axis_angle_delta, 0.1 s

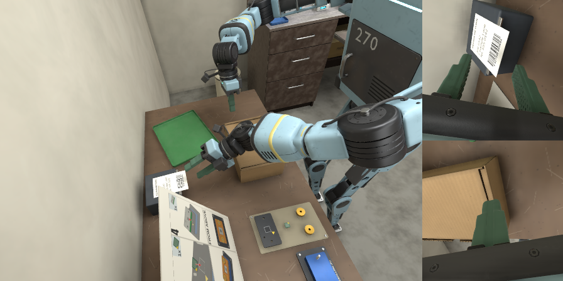R 494 -135 937, 0 26 -97, 0 -97 -26, 0. L 683 100 910, 87 3 -50, -50 -1 -87, 53. Base. Camera 643 529 1505, -5 -67 -74, -97 19 -11

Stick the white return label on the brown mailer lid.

right position: 0.0 0.0 0.0
left position: 0.9 0.0 -0.4
base: 0.0 0.0 0.0
